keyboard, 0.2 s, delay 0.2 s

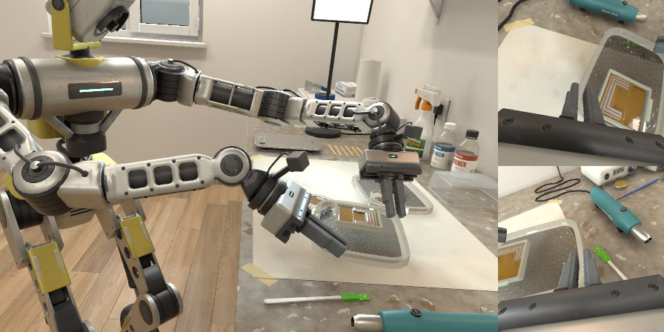R 160 319 541, 84 50 -23, -26 0 -96, 9. L 305 320 683, 3 71 -71, -100 0 -4, 10. Camera 381, 2 34 94, 100 -6 0

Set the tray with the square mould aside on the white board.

R> r1 x9 L> x10
